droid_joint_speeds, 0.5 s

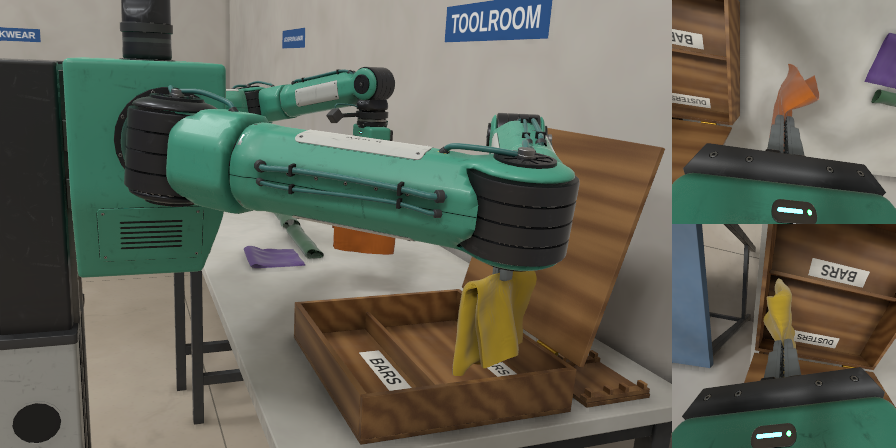R joints 85 44 -82 105 88 -95 39, 572 -201 1073, 1 0 -100, -38 93 0, 3. L joints 87 56 -75 114 93 -102 58, 521 271 1130, 0 0 -100, 0 100 0, 3. Torso joints 712. Base. Camera 26 -1032 1378, 30 92 -24, 95 -30 4

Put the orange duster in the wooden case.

[-0.05, -0.01, 0.00, -0.03, -0.06, 0.03, 0.49, 0.97, 0.00, 0.00, 0.00, 0.00, 0.00, 0.00, 0.00, 0.97, 0.000, 0.000, 0.000, 0.000]
